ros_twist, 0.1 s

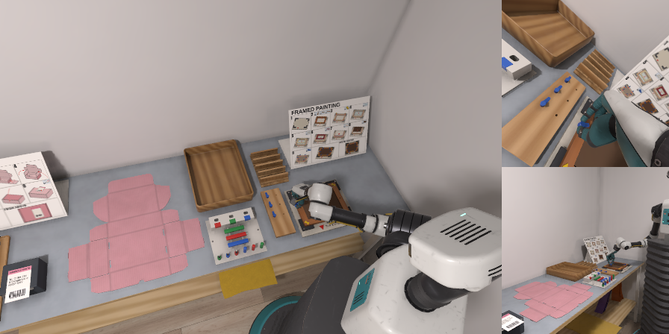R 320 -401 78, -7 11 -99, 76 -64 -13, 2, tips 15 34 124, 16 57 125, 7 44 65, -10 41 58, -22 41 52. Base. Camera 256 311 1292, 22 -53 -82, -89 -46 6

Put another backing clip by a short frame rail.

twist: {linear: {x: -0.045, y: -0.049, z: -0.001}, angular: {x: 0.11, y: 0.28, z: -1.24}}
gripper: {position: 0.000}
thumb: {thumb_x: 0.000, thumb_y: 0.000, thumb_z: 0.000}
index: {index_x: 0.000, index_y: 0.000, index_z: 0.000}
middle: {middle_x: 0.000, middle_y: 0.000, middle_z: 0.000}
ring: {ring_x: 0.000, ring_y: 0.008, ring_z: -0.015}
little: {little_x: 0.000, little_y: 0.000, little_z: 0.000}
cmd_vel: {linear: {x: 0.000, y: 0.000}, angular: {z: 0.00}}
